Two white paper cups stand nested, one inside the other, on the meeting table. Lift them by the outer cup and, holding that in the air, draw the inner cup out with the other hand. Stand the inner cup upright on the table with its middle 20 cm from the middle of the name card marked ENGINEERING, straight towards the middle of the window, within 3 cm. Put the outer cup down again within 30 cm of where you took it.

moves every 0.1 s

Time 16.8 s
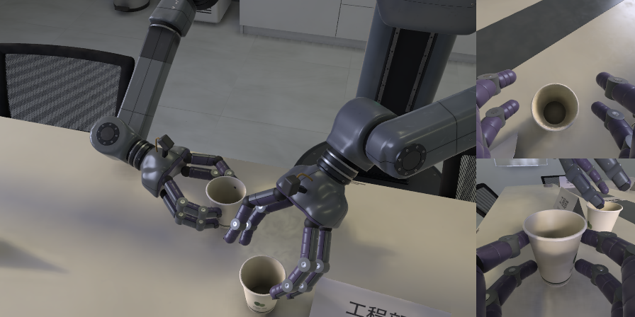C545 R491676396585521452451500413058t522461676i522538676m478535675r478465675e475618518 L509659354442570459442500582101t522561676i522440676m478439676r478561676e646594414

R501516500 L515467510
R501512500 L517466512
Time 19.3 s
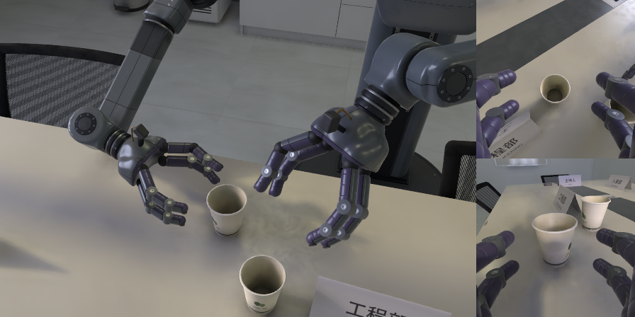C545 R477674404585521451450500413104t522439676i522562676m478562676r478438676e475618519 L521639363443571459442500582102t522561676i522440676m478439676r478561676e662581411

R476470514
R482470510
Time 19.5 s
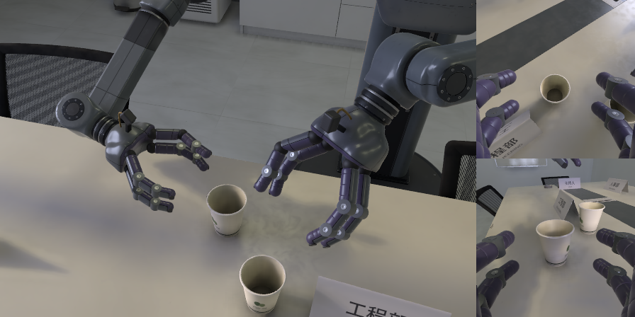C545 R472667407585521451450500413104t522439676i522562676m478562676r478438676e473615521 L521639363443571459442500582102t522561676i522440676m478439676r478561676e662581411

R487474507
R492481505
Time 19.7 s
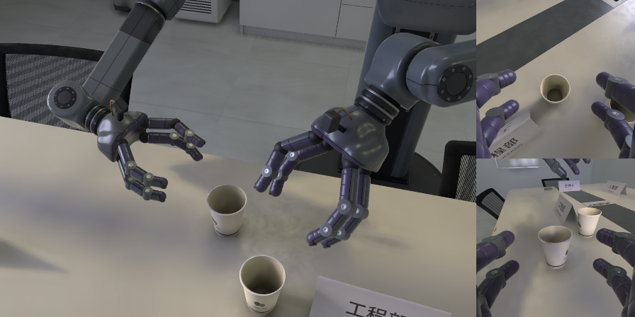C545 R469662409585521451450500413104t522439676i522562676m478562676r478438676e473612522 L521639363443571459442500581102t522561676i522440676m478439676r478561676e662581411

R496487503
R498494502
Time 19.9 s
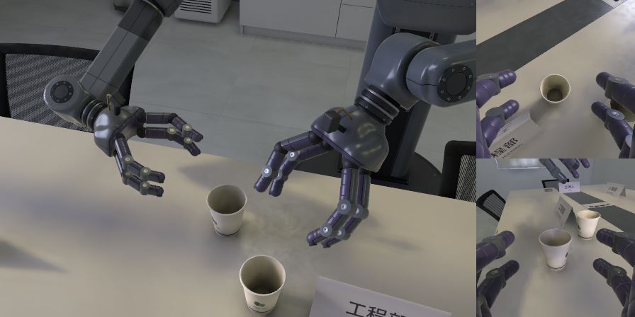C545 R469659409585521452451500413104t522439676i522562676m478562676r478438676e472611523 L521639363443571459442500581102t522561676i522440676m478439676r478561676e662581411

hold
R501500500
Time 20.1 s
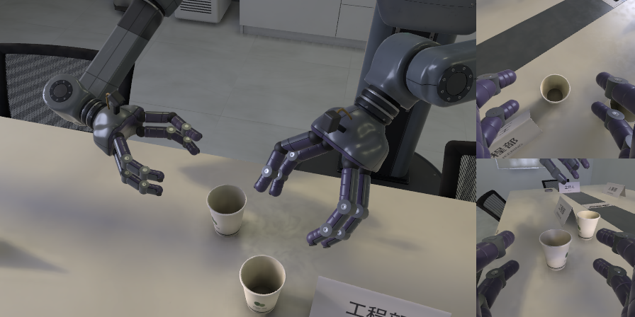C545 R468659409585521452451500413104t522439676i522562676m478562676r478438676e472611523 L521639363443571459442500581102t522561676i522440676m478439676r478561676e662581411

hold
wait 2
R500500500
